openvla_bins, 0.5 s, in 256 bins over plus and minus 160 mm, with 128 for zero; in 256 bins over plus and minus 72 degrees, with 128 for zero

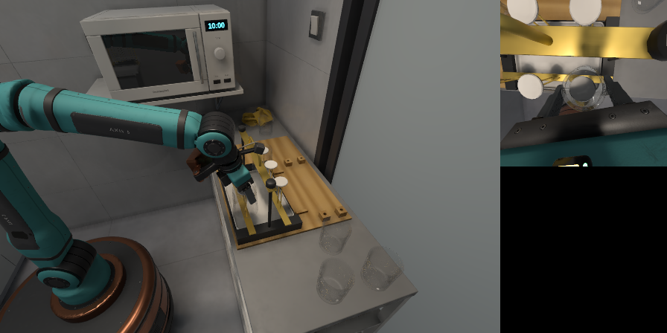R -16 74 685, 28 65 70, 51 52 -68, 73. Base. Camera 1420, -3 -78 -63

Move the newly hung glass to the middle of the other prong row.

125 111 112 128 127 127 145 128 128 128
